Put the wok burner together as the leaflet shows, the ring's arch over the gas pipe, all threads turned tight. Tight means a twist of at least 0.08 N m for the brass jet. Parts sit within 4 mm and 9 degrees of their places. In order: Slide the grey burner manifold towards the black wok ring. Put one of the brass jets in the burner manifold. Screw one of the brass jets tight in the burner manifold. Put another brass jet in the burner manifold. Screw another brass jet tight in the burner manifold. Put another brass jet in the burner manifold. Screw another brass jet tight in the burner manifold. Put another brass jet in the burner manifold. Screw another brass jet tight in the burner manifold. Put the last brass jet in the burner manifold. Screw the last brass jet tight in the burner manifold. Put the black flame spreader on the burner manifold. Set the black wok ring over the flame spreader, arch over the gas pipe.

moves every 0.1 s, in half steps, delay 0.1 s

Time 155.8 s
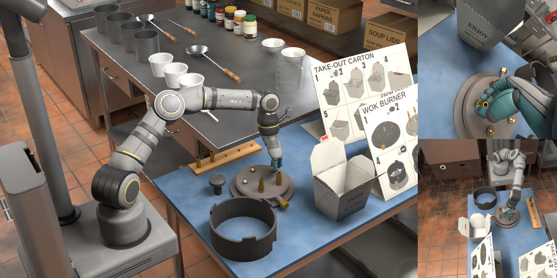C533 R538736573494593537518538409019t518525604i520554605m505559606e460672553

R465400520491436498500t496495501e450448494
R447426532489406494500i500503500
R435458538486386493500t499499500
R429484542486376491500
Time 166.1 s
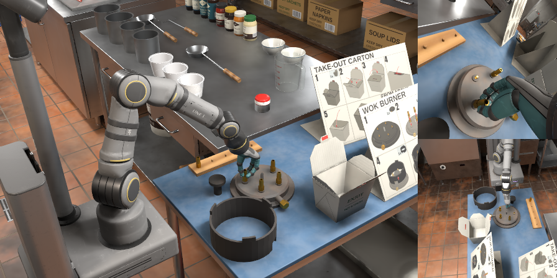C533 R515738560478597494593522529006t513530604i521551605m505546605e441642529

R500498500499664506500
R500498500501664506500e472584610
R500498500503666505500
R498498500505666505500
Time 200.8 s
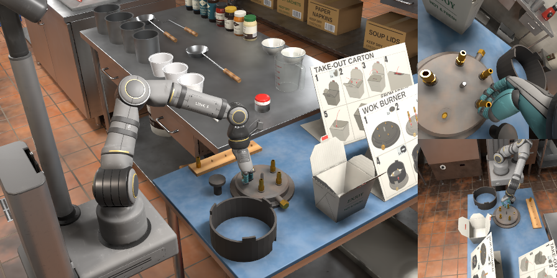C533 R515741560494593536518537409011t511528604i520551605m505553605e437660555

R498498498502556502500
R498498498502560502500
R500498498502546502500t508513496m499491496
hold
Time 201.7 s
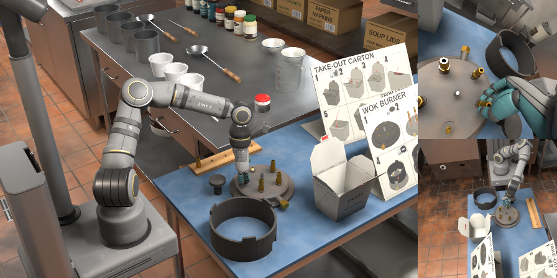C533 R515740560506593537486537408011t512528604i520550605m505553605e439663557

R498498500500540500500
R496498501502558500500
R496500501502560502500
R496500501502546502500
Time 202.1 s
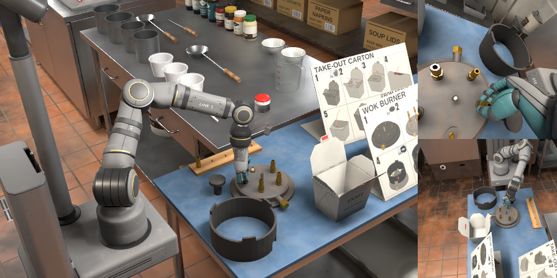C533 R515740560514593534469537412010t515529604i520549605m505554605e439664558

R496500501502528502500t502513496i499497499
hold
Rt498511496m500489496
hold
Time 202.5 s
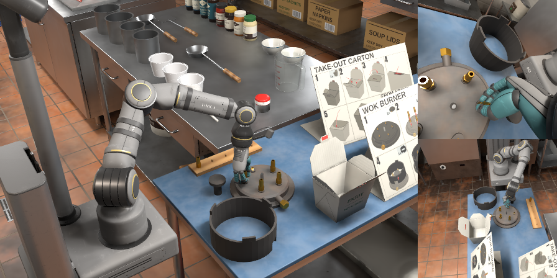C533 R515740560518593532456537418008t517530604i520548604m505554605e441666559

hold
R497500503502498500500t499506498i500499499m499495498
R497500503502496500500t500501500i500499500m499500500
R497500503502498500500t500499500i500501500m500501500
R497496503502500500500t500498500i500502500m500502500
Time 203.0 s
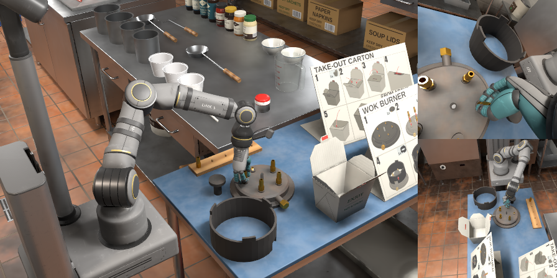C533 R515740560518593532456537418010t518529604i520548604m505554605e441666558

R498486500500502500500t500498500i500503500m500503500e494500501
R498470500t500497500i500503500m500503500e491494498
R496432501500496500500t498493500i500508500m500505500e488482490
R495400505500486500500t497496500i499505500m500501500
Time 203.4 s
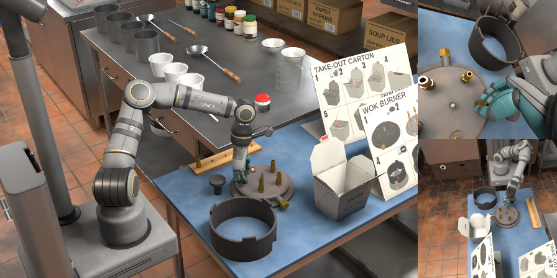C533 R515738560518593532455537419016t518526604i521552605m505558605e440665558

R486394513496450501500t496494500i499507500m500503500
R476410523490414502500t497496500m500501500
R466442532486382503500
R459470539486366501500t499498500
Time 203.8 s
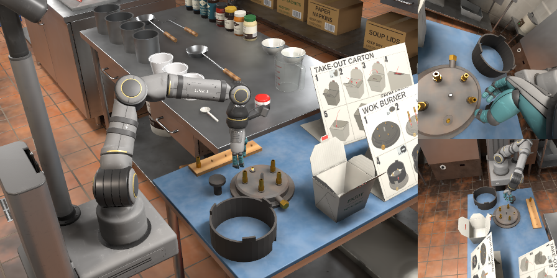C533 R512723563509594534478535409027t514520604i520559605m505560605e436660555

R458490542485358499500t499499500
R456502542485356497500
R454506542486356493500
R452508545488356490500e445452434
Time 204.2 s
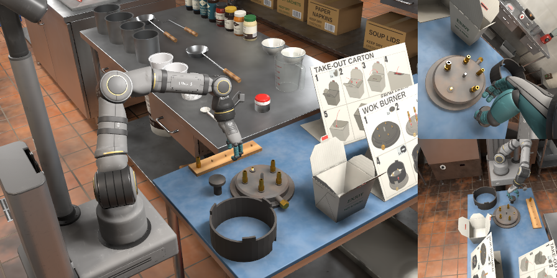C533 R505721569487596525546528416029t513519604i520560605m505560605e427653549

R450510545491356488500
R450510543493356487500
R450510543495356485500
R449510541499356484500
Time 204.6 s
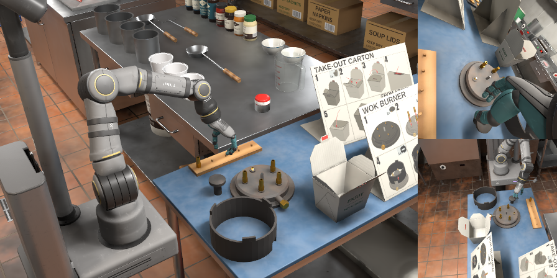C533 R497723575481598507593520470029t513519604i520560605m505560605e419645538

R449510541501356485500
R448512542503356487500
R448512542508356488500
R448514542510356490500
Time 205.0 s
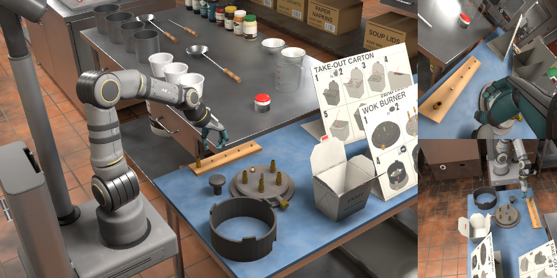C533 R489724581489599494589513543029t513519604i520560605m505560605e425638521

R449516539512356491500
R451524537513358493500
R456540534513370495500
R463552530514388497500
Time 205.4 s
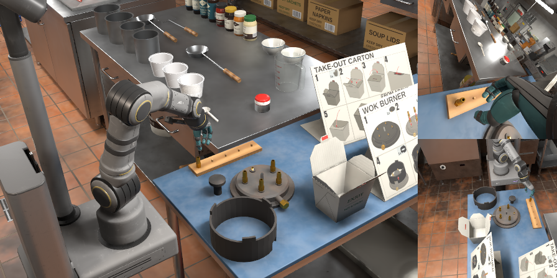C533 R481727587498600495535505594029t513519604i520560605m505560605e446638503

R476554521510422500500
R484548512506452501500
R493530506
hold
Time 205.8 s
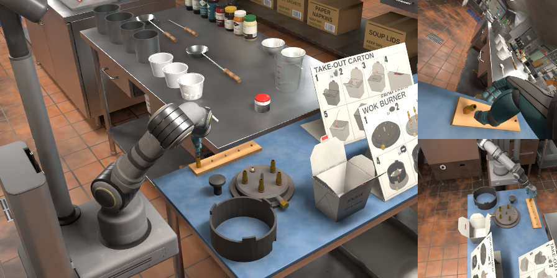C533 R477735591500600500493500600029t513519604i520560605m505560605e469651496

hold
hold
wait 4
R502514500
R502528500
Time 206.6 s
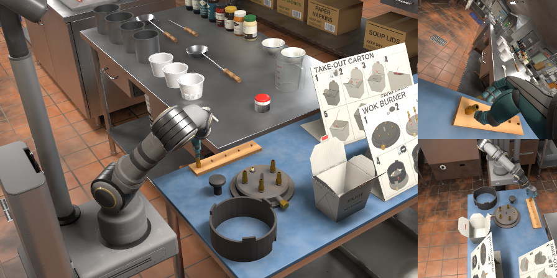C533 R477736591500600500491500600029t513519604i520560605m505560605e471653496

R502542500
R500548500t500502500i500499500m500498500
R500542500t500504500i500497500m500496500
R500532498m500496500
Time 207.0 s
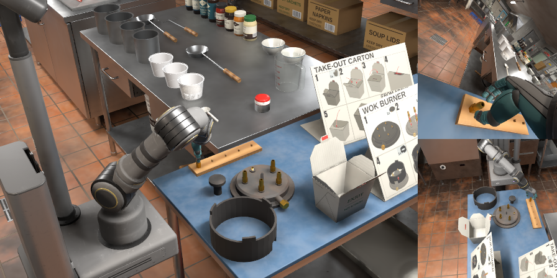C533 R477742591500600500491500600028t513520604i520560605m505560605e472654498

R502518498t500504500m500496500
Rt500503500i500497500m500496500
R502502500t500503500m500496500
Rt499503500m500496500
